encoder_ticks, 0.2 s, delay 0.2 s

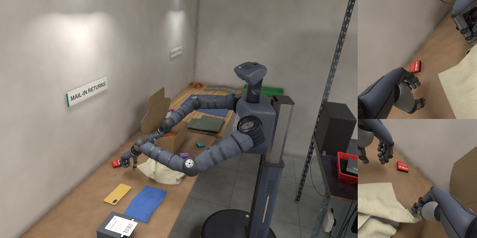R joints 77 24 -92 88 40 -71 79, 626 -63 863, 2 0 -100, 100 -8 2, 0, tips 14 49 124, 23 49 125, 2 49 126, -12 46 122, -28 49 110. L joints 60 21 -52 60 57 -58 -6, 711 127 852, 1 -1 -100, -84 55 -2, 32, tips 15 -23 125, 21 -70 125, 4 -70 125, -12 -71 122, -28 -73 109. Torso joints 675. Base. Camera 305 1367 1742, 10 -91 -41, -99 -12 3
2922,2319,997,3050,2509,1235,2947,0,14,49,124,23,49,125,2,49,126,-12,46,122,-28,49,110,2726,2286,1454,2732,2692,1388,1975,32,15,-23,125,21,-70,125,4,-70,125,-12,-71,122,-28,-73,109,675,0,0,2048

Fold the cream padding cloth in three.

2921,2319,997,3049,2509,1236,2946,0,19,78,109,18,31,117,5,38,120,-12,46,122,-28,50,110,2727,2275,1455,2721,2727,1386,1908,32,15,-23,124,21,-70,125,4,-70,125,-12,-71,122,-28,-74,109,675,0,0,2048
